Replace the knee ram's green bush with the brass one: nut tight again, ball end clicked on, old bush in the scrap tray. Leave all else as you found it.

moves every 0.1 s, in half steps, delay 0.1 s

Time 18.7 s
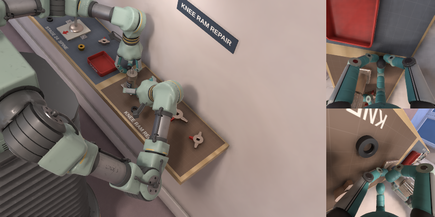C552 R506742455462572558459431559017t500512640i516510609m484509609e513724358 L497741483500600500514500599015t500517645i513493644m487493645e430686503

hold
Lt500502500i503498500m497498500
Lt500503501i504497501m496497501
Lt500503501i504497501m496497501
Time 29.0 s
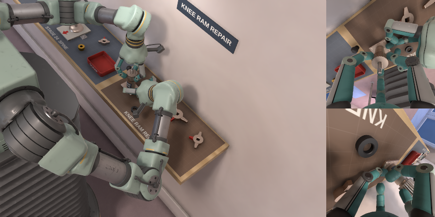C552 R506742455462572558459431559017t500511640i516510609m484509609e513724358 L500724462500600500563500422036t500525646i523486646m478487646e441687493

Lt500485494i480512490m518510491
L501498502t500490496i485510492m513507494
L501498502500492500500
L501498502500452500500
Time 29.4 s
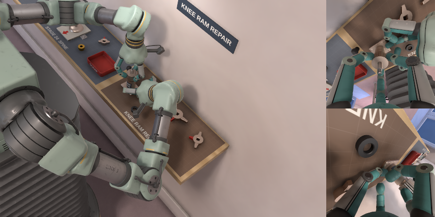C552 R506742455462572558459431559017t500511640i516510609m484509609e513724358 L500724462500600500562500422032t500523645i522487646m479488645e441687493

L499498503500408500500i485509493m513507494e499476513
L500498504500374500500
L499498503498362501500
L499498503498360501500e499456518
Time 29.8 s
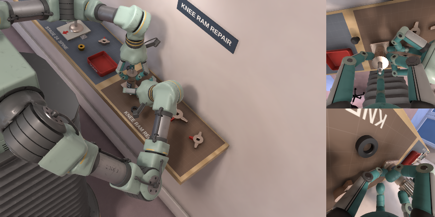C552 R506742455462572558459431559017t500511640i516510609m484509609e513724358 L500724462500600500597500475032t500523645i522488646m479488645e441681496

L499498503499358498500t500489496i483509492m514508494
L499498503500360500500t500490496i484508492m513507494
L499498503500360500500t500489496i483508492m514507494e500460511
L499498503498360501500t500487494i481509490m516508492
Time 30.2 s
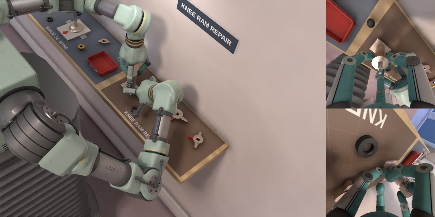C552 R506742456462572558459431559017t500511640i516510609m484509609e513724358 L500724462500600500583500556032t500524645i522488646m479489645e441673499

L498498501498358501500t500489495i483508492m514507493
L498498501498358501500t500487494i481509490m516508492
L498498501500360500500t500485494i479511489m518510491
L498498501500360500500t500484493i478511488m520510490e503460503
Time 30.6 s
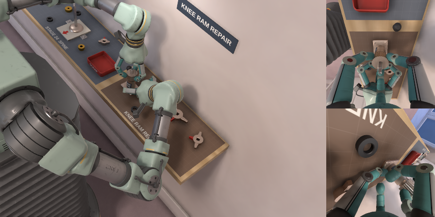C552 R506742456462572557459431559017t500511640i516510609m484509609e513724358 L500724463500600500512500599032t500523645i521488645m479489645e441665500

L500498500498360501500
L500498500498360501500
L500496500498360501500
L499498498500358500500
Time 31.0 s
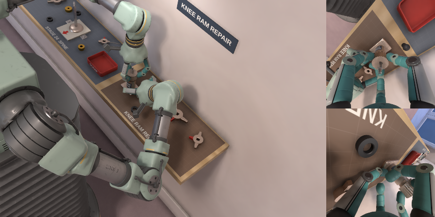C552 R506742456462572557459431559017t500511640i516510609m484509609e513724358 L500724463500600500426500567032t500523645i521488645m479489645e441658500

L499498498500358500500
L500498500497360499500e503460497
L502498499497360499500
L502496499497360499500
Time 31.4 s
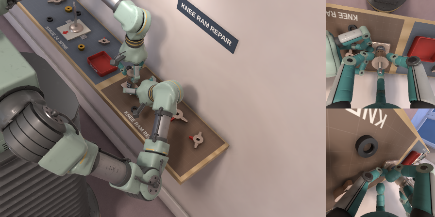C552 R506742456462572557459431559017t500511640i516510609m484509609e513723358 L500724463500600500400500499032t500523645i521488645m479489645e442650500

L502498499500360500500
L502498499500360500500
L502498499500358500500t500488495i483508492m515507493
L503498501499358498500t500496499i494503498m505503498
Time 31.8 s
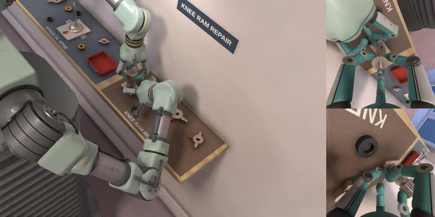C552 R506742456462572558459431559017t500511640i516510609m484509609e513723358 L500724462500600500435500424032t500523645i521487645m479489645e444642497

L503498501499374498500t500501500i501500500m499500500
L501498502499454498500t500502500i502499500m499499500
L501498502500546500500t500503500i503498500m498499500
L499500503500612500500t500504500i504498500m498499500
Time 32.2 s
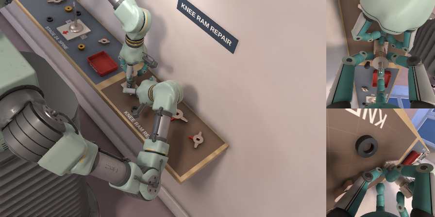C552 R506742456462572558459431559017t500511640i516510609m484509609e513723358 L500724462501600500468500405037t500526645i523486646m476487646e444638495

L499500503500636500500t500506500i505497500m496496500e493554518
L499500503500640500500t500506501i505498501m495496501
L499500503500640500500i503498501m496497501
L499498503500640500500t500503501i502499501
